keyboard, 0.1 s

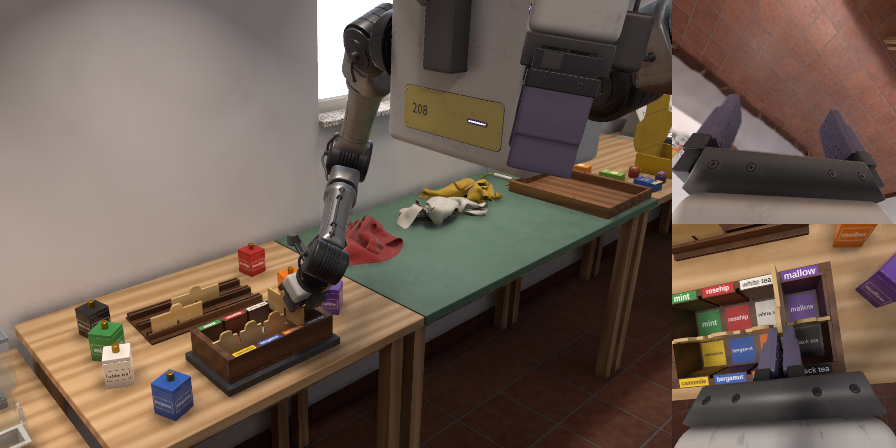R -95 670 1216, -42 77 48, 75 0 66, 4. L 141 116 435, -17 98 -9, 26 13 96, 94. Camera 785, 0 37 93, 100 0 0

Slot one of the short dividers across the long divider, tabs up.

R> f6 x4
